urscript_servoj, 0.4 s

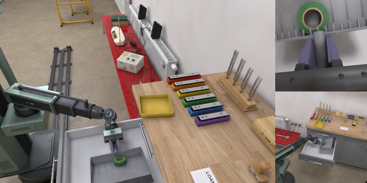R joints 31 89 73 -64 -62 -103, 536 -455 120, 1 -92 -39, -100 -1 0, 22. Torso joints 337. Base. Camera 510 -1014 963, 18 74 -65, 97 -23 0
servoj([0.5333, 0.089, 0.073, -1.1153, -1.0738, -1.7950])
rq_move(196)
set_torso([0.337])
set_base([0.000, 0.000, 0.0000])

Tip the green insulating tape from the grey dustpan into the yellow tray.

servoj([0.5302, 0.089, 0.073, -1.1951, -1.0626, -1.7566])
rq_move(255)
set_base([0.000, 0.000, -0.0003])
